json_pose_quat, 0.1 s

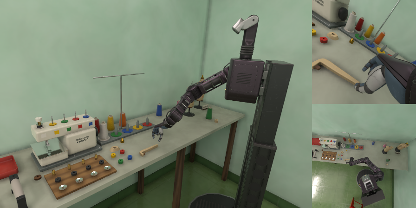R 475 159 62, 9 19 -98, 91 -42 0, 23, tips 13 15 104, 13 64 105, 5 36 62, -8 34 56, -18 33 50. Base. Camera 107 1169 625, 34 -89 -30, -93 -37 5
{"arm": {"position": [0.475, 0.159, 0.062], "rotation": [0.056, -0.837, -0.537, -0.087], "gripper": 0.023, "thumb": [0.013, 0.015, 0.104], "index": [0.013, 0.064, 0.105], "middle": [0.005, 0.036, 0.062], "ring": [-0.008, 0.034, 0.056], "little": [-0.018, 0.033, 0.050]}, "base": [0.000, 0.000, 0.000]}

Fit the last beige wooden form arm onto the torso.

{"arm": {"position": [0.474, 0.164, 0.053], "rotation": [0.056, -0.839, -0.534, -0.088], "thumb": [0.013, 0.014, 0.104], "middle": [0.005, 0.037, 0.062], "ring": [-0.008, 0.034, 0.055], "little": [-0.017, 0.033, 0.050]}}
